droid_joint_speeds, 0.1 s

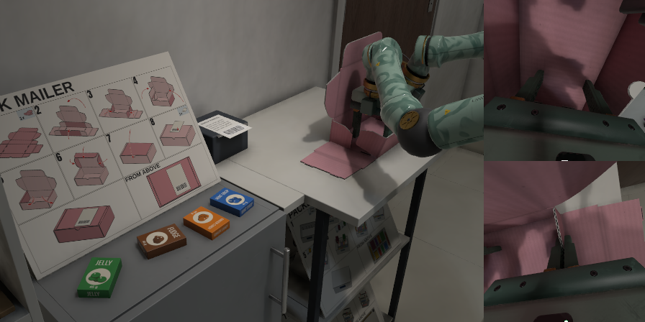R joints 74 29 -79 99 77 -101 101, 556 -112 25, 39 -1 -92, -3 -100 0, 3. L joints 63 3 -52 74 92 -135 10, 534 28 15, 0 0 -100, -100 2 0, 72. Torso joints 279. Base. Camera 72 1045 542, 58 -65 -49, -75 -66 -1

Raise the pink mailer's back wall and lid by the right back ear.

[-0.01, -0.01, 0.00, -0.03, -0.02, 0.02, -0.02, 0.95, 0.00, -0.01, 0.00, -0.01, -0.01, 0.01, -0.01, 0.35, 0.000, 0.000, 0.000, 0.00]
